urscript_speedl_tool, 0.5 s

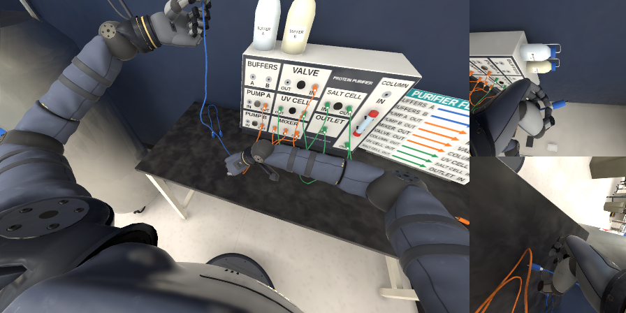R 11 559 404, -1 68 73, -79 44 -43, 21, tips 17 22 106, 17 72 108, 6 43 74, -10 40 66, -22 39 59. L -58 49 470, 83 -50 -26, -48 -38 -79, 0, tips 18 -36 107, 20 -51 108, 6 -44 64, -10 -42 57, -22 -41 52. Base. Head 21 52. Camera 615, 0 78 62, 100 0 0

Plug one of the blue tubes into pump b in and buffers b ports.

speedl(in_tool([-0.008, -0.005, 0.030, 0.01, 0.02, -0.05]), a=5) # right
rq_move(199) # right
set_thumb([0.000, 0.000, 0.000]) # right
set_index([0.000, 0.000, 0.000]) # right
set_middle([0.000, 0.000, 0.000]) # right
set_ring([0.000, 0.000, 0.000]) # right
set_little([0.000, 0.000, 0.000]) # right
speedl(in_tool([0.000, 0.000, 0.000, 0.00, 0.00, 0.00]), a=5) # left
rq_move(254) # left
set_thumb([0.000, 0.000, 0.000]) # left
set_index([0.000, 0.000, 0.000]) # left
set_middle([0.000, 0.000, 0.000]) # left
set_ring([0.000, 0.000, 0.000]) # left
set_little([0.000, 0.000, 0.000]) # left
set_base([0.000, 0.000, 0.000])
set_head([0.00, 0.00])
